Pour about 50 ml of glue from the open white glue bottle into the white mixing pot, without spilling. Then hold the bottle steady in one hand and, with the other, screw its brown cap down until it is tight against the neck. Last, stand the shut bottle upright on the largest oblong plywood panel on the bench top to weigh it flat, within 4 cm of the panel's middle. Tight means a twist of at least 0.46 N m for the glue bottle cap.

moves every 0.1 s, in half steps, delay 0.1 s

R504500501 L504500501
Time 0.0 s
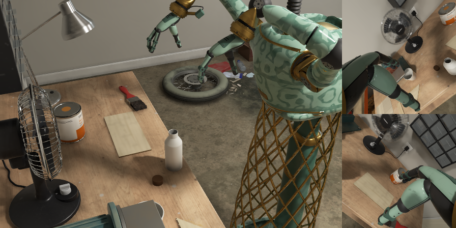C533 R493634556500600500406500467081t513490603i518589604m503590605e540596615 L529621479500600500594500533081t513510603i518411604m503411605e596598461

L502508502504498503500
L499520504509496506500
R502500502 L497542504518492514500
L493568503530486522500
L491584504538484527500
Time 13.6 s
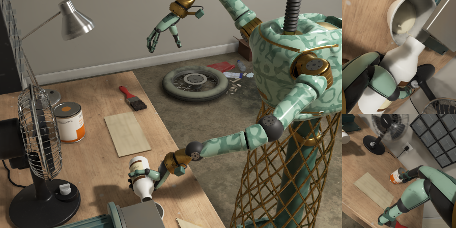C533 R493634556500600500406500467081t513490603i518589604m503590605e540596615 L469693456401494490507400495024t513484603i516444602m500451604e566656468

hold
hold
hold
hold
hold
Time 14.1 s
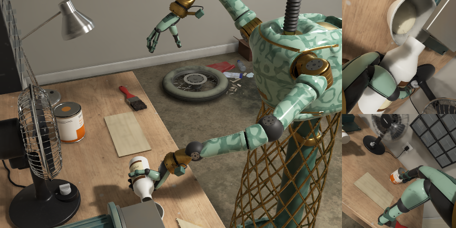C533 R493634556500600500406500467081t513490603i518589604m503590605e540596615 L469693456401494490507400495024t513484603i516444602m500451604e566656468

hold
hold
hold
hold
L507498505498500500500
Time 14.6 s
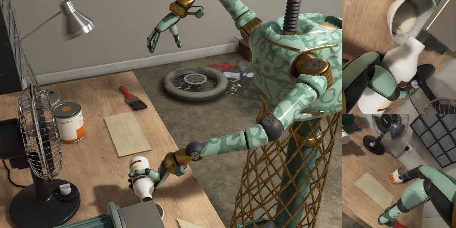C533 R493634556500600500406500467081t513490603i518589604m503590605e540596615 L469693456401494490507400495024t513484603i516444602m500451604e566656468

L507502507484500497500
L506506509469500494500
L509508508457500490500
L507506503449500488500
L508488500447500488500
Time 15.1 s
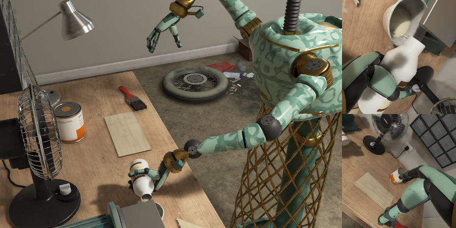C533 R493634556500600500406500467081t513490603i518589604m503590605e540596615 L469694457400496492502401515024t513484603i516444602m500451604e565657469

L509470496449498490500
L507468495461498493500
L507476497476500496500
L506488499490500498500
hold
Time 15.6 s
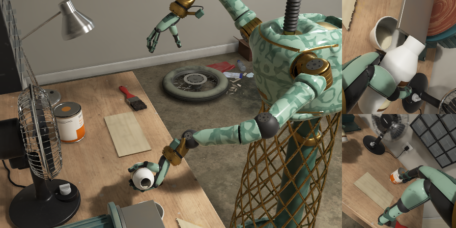C533 R493634557500600500406500467081t513490603i518589604m503590605e540596615 L469690456400502492494415552024t513484603i516444602m500451604e564655470

hold
hold
hold
hold
L504500499
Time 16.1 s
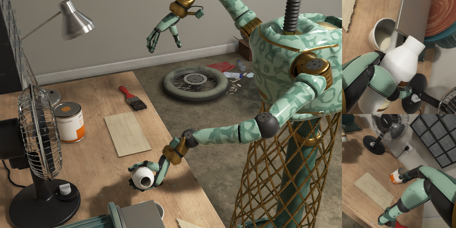C533 R493634556500600500406500467081t513490603i518589604m503590605e540596615 L469689456400502491494415553024t513484603i516444602m500451604e564655470

L502500498
L504500501
hold
hold
L506498501
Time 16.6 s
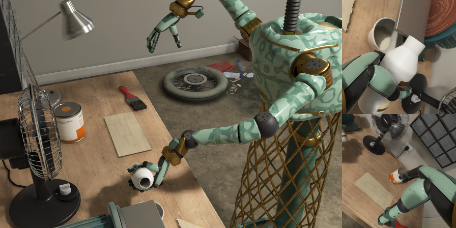C533 R493634556500600500406500467081t513490603i518589604m503590605e540596615 L469690455400502491494415553024t513484603i516444602m500451604e563655470

hold
hold
hold
hold
hold
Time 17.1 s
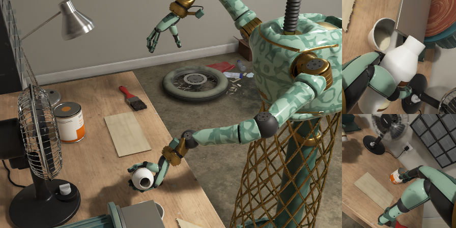C533 R493634556500600500406500467081t513490603i518589604m503590605e540596615 L469690455400502491494415553024t513484603i516444602m500451604e563655470

hold
hold
R502510500494502501500 L506498501494500497500
R502522498484504499500 L506496503485500495500
R501542494470510496500 L505496505471500494500
